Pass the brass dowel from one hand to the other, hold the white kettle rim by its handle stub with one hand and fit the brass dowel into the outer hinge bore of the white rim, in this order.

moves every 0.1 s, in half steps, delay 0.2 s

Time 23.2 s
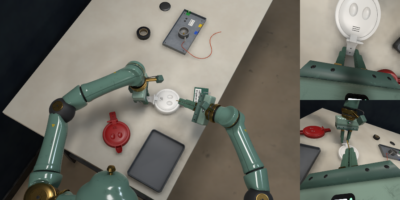C565 R516809391421539548525450582001e574790294 L484834404518598497482500402025e412789372

R498522523513486469500 L527498491502538500500
R498522523515486467500 L527498491502538500500
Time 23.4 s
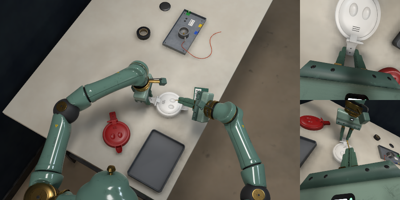C565 R516812394424545546515443581001e571788297 L487834403517598495469501405025e415789371

R500522522515484467500 L527498491500538498500
R500522522513484467500 L525498492500538500500
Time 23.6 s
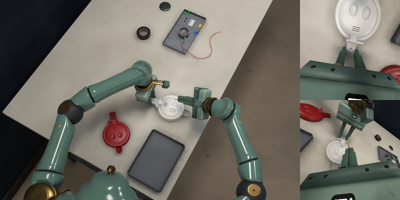C565 R516815397427552545504438578001e568787300 L490834403516598493456501410025e419790370

R500520522513486469500 L523502492502534500500
R500520522515486469500 L517506493502526500500
